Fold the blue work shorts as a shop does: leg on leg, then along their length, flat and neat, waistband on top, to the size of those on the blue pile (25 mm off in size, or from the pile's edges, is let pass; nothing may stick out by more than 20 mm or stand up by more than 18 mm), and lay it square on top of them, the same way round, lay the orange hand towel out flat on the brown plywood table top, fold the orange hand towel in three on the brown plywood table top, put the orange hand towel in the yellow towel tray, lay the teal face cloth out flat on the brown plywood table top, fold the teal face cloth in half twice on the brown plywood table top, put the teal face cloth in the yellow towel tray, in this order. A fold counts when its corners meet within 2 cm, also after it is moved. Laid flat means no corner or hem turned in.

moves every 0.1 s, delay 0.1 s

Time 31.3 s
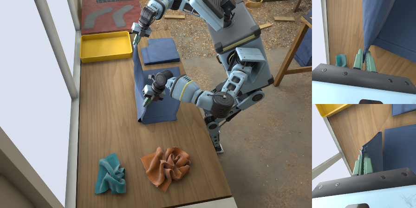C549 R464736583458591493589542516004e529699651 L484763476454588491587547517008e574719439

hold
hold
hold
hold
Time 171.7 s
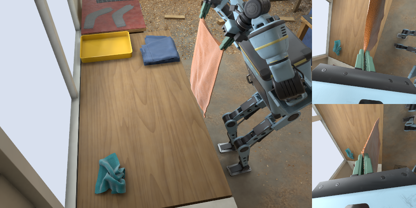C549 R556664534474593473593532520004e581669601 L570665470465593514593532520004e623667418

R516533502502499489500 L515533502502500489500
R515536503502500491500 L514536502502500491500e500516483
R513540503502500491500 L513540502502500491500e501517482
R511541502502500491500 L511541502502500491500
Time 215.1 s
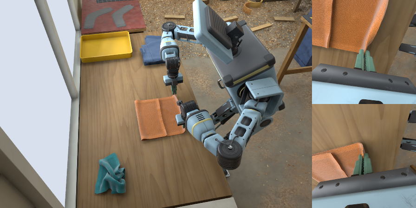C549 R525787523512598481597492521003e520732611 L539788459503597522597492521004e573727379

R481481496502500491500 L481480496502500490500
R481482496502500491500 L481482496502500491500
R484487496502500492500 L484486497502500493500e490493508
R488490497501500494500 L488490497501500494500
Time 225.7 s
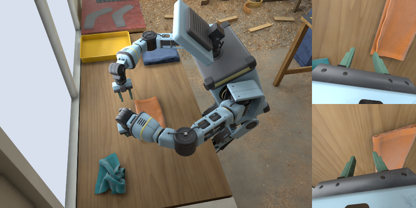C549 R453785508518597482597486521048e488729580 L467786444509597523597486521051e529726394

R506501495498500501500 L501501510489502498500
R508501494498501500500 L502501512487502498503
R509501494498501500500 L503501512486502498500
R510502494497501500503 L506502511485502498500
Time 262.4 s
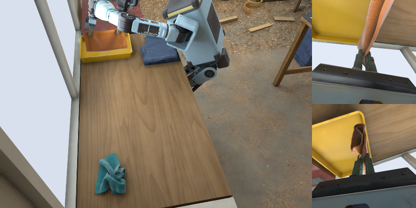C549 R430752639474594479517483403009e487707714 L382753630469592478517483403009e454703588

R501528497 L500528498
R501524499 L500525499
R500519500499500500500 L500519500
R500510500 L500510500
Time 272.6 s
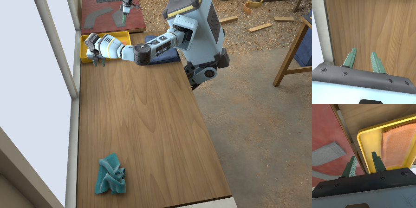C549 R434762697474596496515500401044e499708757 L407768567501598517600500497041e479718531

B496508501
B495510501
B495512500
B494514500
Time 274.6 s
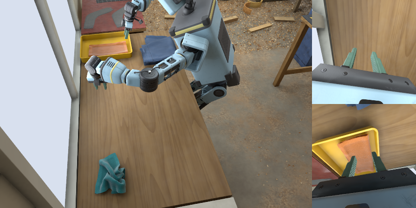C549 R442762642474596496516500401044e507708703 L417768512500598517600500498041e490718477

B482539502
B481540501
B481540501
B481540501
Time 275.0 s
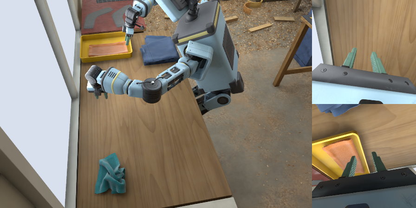C549 R446762623474596496517500401044e510708684 L421768493500598517600500499041e494718458

B481540502
B481540502
B481540502
B481540501
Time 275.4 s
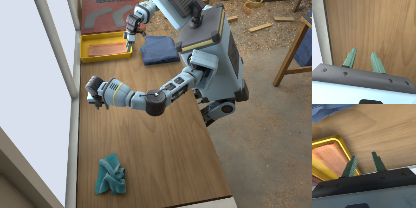C549 R449762603474596496517500401044e513708665 L425768473500598518600500499041e498718439

B481540501
B481539501
B481540502
B482539502
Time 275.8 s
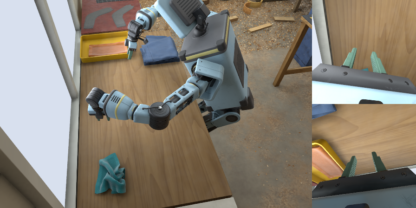C549 R453762584474596495517500402044e516708646 L429768453500598518600500500041e502718420

B483537501
B483536501
B483536501
B483535502
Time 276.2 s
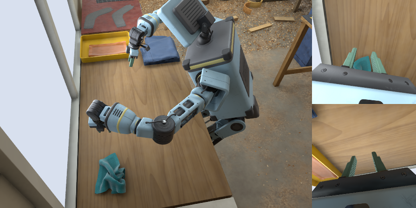C549 R456762565474596495518500402044e519708627 L433768435500598518600500500041e506718401

B484534502
B485533501
B485532501
B486530501
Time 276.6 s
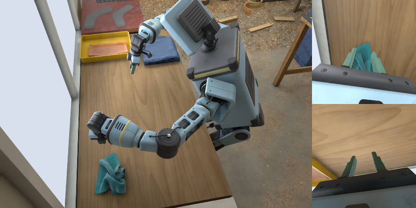C549 R459762548474596495518500402044e522708611 L437768418500598518600500501041e510718385

B487528501
B487526501
B488525501
B489523501
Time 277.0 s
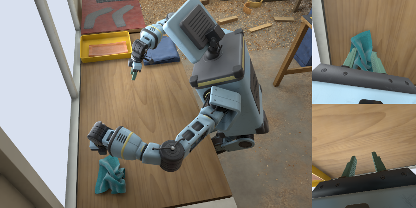C549 R462762534474596495519500402044e525708597 L440768404500598518600500501041e513718371

B490521501
B491519501
B492518500
B493516500
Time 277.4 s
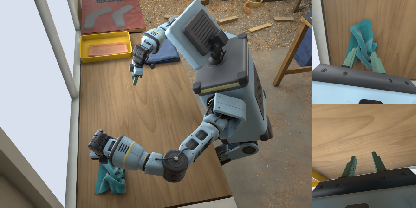C549 R464762524474596495519500402044e526708586 L442768393500598518600500501041e516718360

B494513501
B495511501
B495509500
B496507500
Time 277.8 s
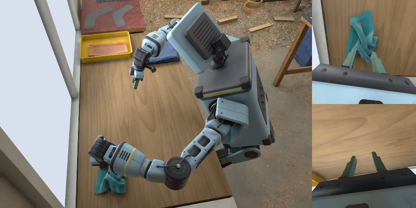C549 R465762517474596495519500402044e528708580 L444768386500598518600500502041e517718354

B498505500
hold
hold
hold
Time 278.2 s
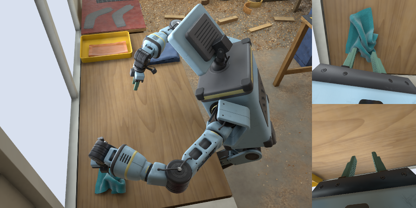C549 R466762514474596495519500402044e528708577 L444768384500598518600500501041e518718351

hold
hold
hold
hold
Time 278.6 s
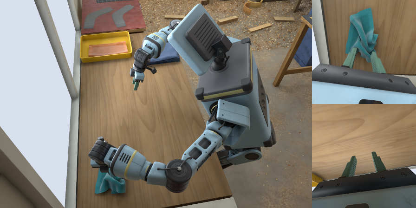C549 R466762515474596495519500402044e528708577 L444768384500598518600500501041e518718351

L493502496
L486505490500499500500
L479509486500498499500
L475513484500498499500
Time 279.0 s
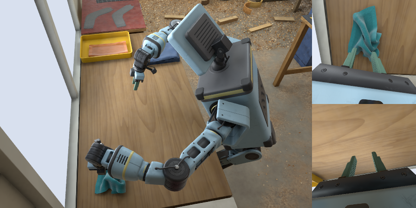C549 R466762515474596495519500402044e528708577 L440770381500598518600500502041e516718353

L475517484500498499500
L478519486500498499500
L481521489499498499500
L483523491499498500500
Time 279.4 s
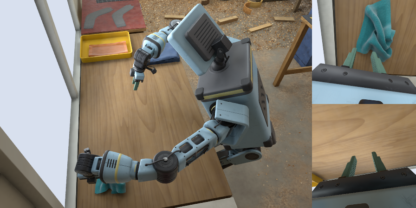C549 R466762515474596495519500402044e528708577 L430777375502598518600497505041e507720362

L486526493500499500500
L490528495500499499500
L493525497
L496519498
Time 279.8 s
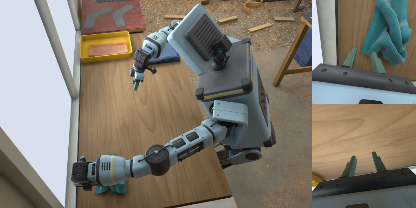C549 R466762515474596495519500402044e528708577 L425788372503598518600496507041e500726372

L498510499
L499503500500500500500
hold
hold
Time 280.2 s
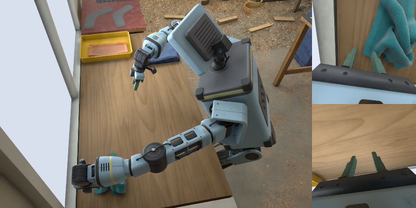C549 R466762515474596495519500402044e528708577 L424792372503598518600496507041e497729377

L501504500
L502508499
L503510499
L503510500
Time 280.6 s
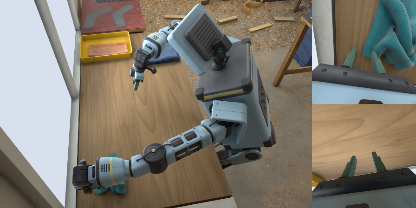C549 R466762515474596495519500402044e528708577 L424794371503598518600496507041e498730376

L503510499
L502509500
L501505500499500499500
hold
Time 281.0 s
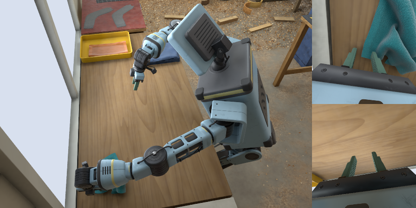C549 R466762515474596495519500402044e528708577 L426798371503598518600496507041e499732374

L500500500
hold
hold
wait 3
L500502500
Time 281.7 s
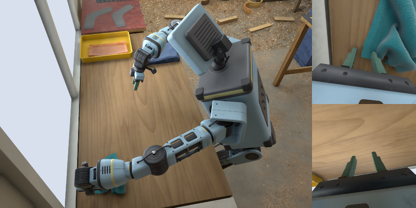C549 R466762515474596495519500402044e528708577 L426799371504598517600495507041e498732375

L500503501
L500503501
L500503501
L500503501
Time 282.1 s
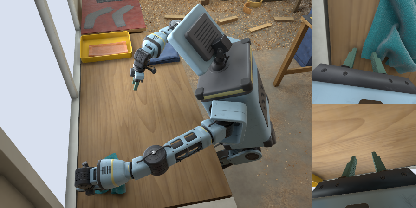C549 R466762515474596495519500402044e528708577 L426800371504598517600495507041e498733376

L500503500
L501504500
hold
L500503500
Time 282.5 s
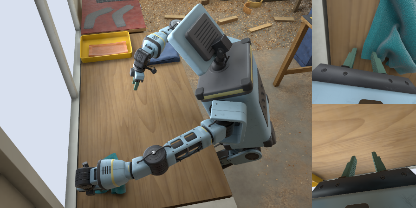C549 R466762515474596495519500402044e528708577 L426800372504598517600495507041e498733376

hold
hold
L500503500500500500495
L502503500
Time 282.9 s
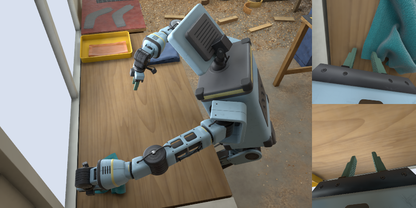C549 R466762515474596495519500402044e528708577 L426800372504598517600495507041e498733376

L503503500500500500491
L503503500
L503503500500500500494
L504503500500500499500
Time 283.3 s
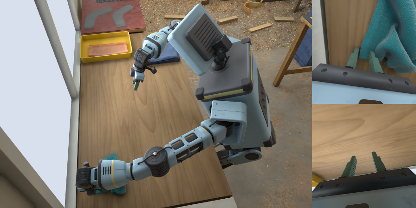C549 R466762515474596495519500402044e528708577 L427800372504598517600495507025e499733374

L504503500501500499493
L504503500501500498500
L503503500500500498494
L504503500500500498500
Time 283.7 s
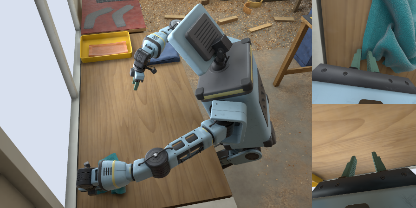C549 R466762515474596495519500402044e528708577 L428800372506598518599492507012e500733373

L504503500500500497496
L504503500500500497500
L502504500500500498500
L502504500500500498500
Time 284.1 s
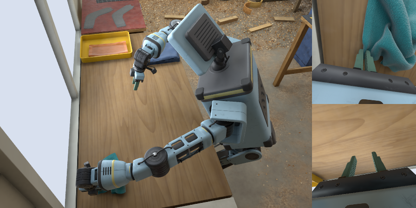C549 R466762515474596495519500402044e528708577 L430800372509598518599489507006e500733374

hold
L501503499
hold
hold
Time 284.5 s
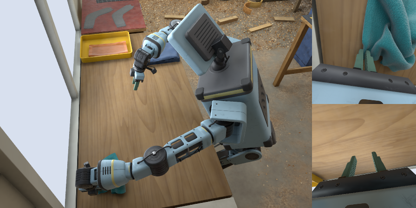C549 R466762515474596495519500402044e528708577 L430800372510598518599488507006e499733375

L501504500
hold
hold
L501503499
hold
L501504499
hold
hold
hold
hold
hold
hold
hold
hold
L501503499
hold
L501504499
hold
hold
hold
hold
hold
hold
hold
hold
hold
hold
hold
hold
L501503499
hold
L501504499
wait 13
L501503499
hold
L501504499
hold
hold
L501497499500500502500
L503493499499500504500
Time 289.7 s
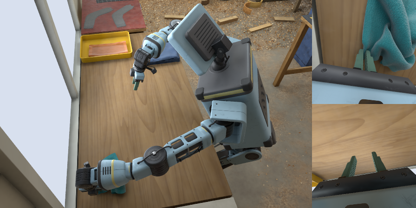C549 R466762515474596495519500402044e528708577 L430800372510598518599488507006e499733375

L506489500499500508500
L508485501500501511500
L511483501501501514500
L512483503501500515500
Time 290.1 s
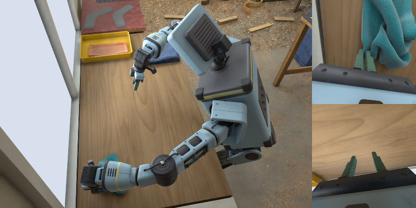C549 R466762515474596495519500402044e528708577 L432796372500599517600499507006e508729361

L514485504501500514500
L516487505501501514500
L515491504501501512500
L512494504501501508500
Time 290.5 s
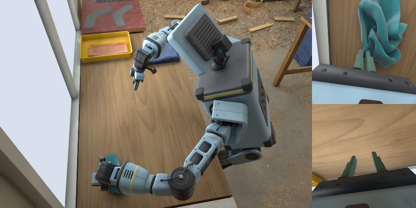C549 R466762515474596495519500402044e528708577 L438789374478596518597521506006e524726346

L507498503500501504495
hold
L500501500501500500500
hold
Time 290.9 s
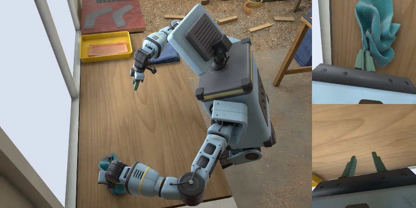C549 R466762515474596495519500402044e528708577 L442788375470594518596529505004e531725342

L500500500500500500500
hold
hold
hold
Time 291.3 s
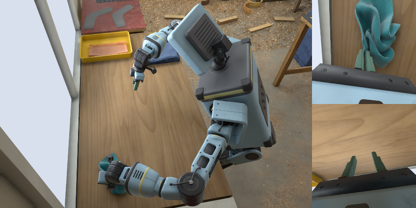C549 R466762515474596495519500402044e528708577 L442788375471594519596529505004e531725342

L499500502 B500500501
L497500504 B500500503
L496500505500501500500 B500500505
L496500507 B500500507
L495500510500502501500 B500500508
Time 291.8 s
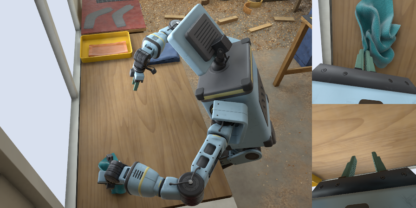C549 R465762514474596495520500402044e527708577 L441788375471594519596529506004e530726342

L493500512500502501500 B500500510
L492500513500502500500 B500500512
L491500514500503500500 B500500513
L491500516500503500500 B500500514
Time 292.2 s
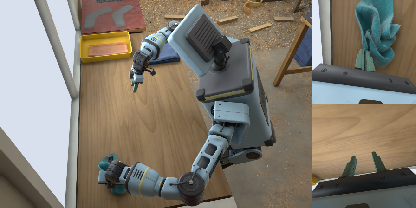C549 R464762510474596494523500403044e524708574 L442788375470594519595529506004e531726342

L490500518500503500500 B500500515
L489500519500503500500 B500500517
L488500521500504500500 B500500518
L487500521500504501500 B500500519
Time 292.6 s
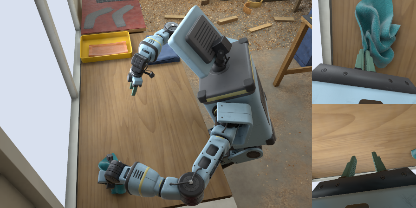C549 R463762503475596493527500404044e519708571 L441788375471594519596529506004e531726343

L487500523500504501500e482498512 B500500521
L486500524500504500500 B500500522
L486499525500504500500 B500500522
L485500526500505500500 B500500522
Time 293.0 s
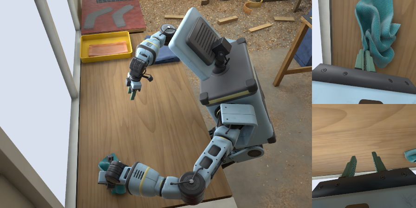C549 R461762494475596491533500406044e513709565 L442788375470594519596529506004e531726343

L485500526500505501500 B500500523
L485500527500504501500 B500500524
L485500527500504500500 B500500524
L484500527500505500500 B500500524
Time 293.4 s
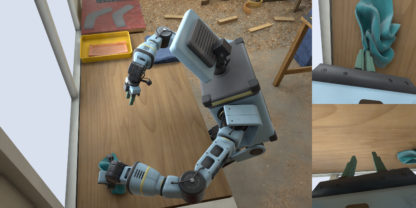C549 R460762484476596490540500408044e507709559 L442788375470594519595530506004e532727345

L484500528500505500500 B500500524
L484500527500505500500 B500500524
L484500527500505501500 B500500524
L485500527500505501500 B500500524
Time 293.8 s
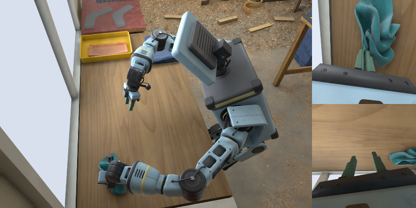C549 R459762474477596488546500411044e501709552 L442788375471594519596529506004e532728347

L485500526500504500500 B500500524
L485500525500504500500 B500500523
L486500525500504500500 B500500522
L486500525500504500500e483497519 B500500521
